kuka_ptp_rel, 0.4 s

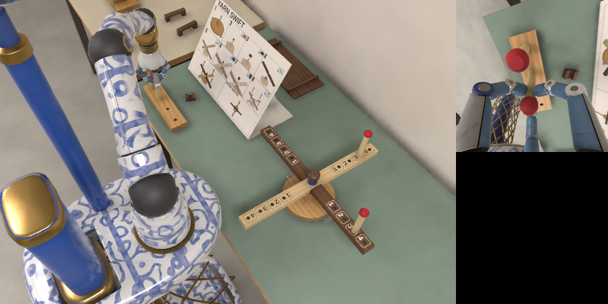R joints -82 49 -25 76 22 59 98, 280 516 101, -1 0 -100, 71 -71 0, 11, tips 0 -16 132, 10 5 132, -12 7 132. Torso joints 586. Base. Camera -27 -501 1103, 29 51 -81, 85 -52 -2

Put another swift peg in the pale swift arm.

PTP_REL {A1 -0.37, A2 -6.61, A3 -1.38, A4 5.34, A5 -1.63, A6 1.13, A7 -0.47}
GRIP(0.0)
